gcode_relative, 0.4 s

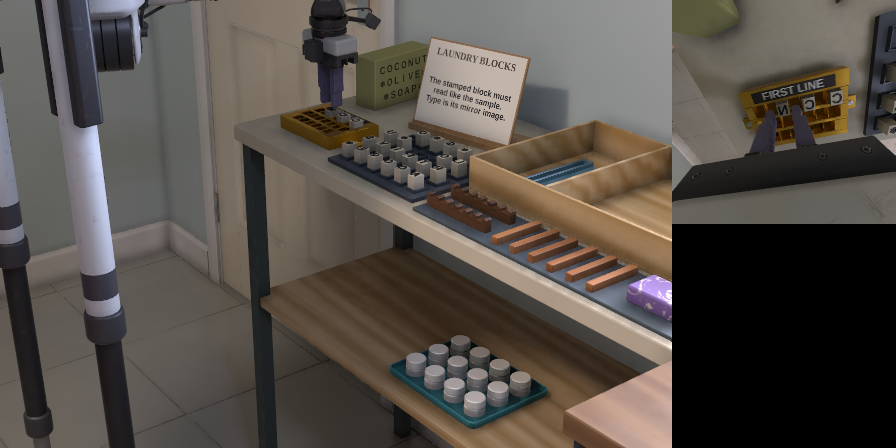R 722 73 57, 1 -1 -100, -8 -100 1, 23. Base. Camera -502 -1459 690, 57 71 -41, 77 -63 -2

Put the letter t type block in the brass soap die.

G91 G1 X-10.3 Y-55.2 Z11.8
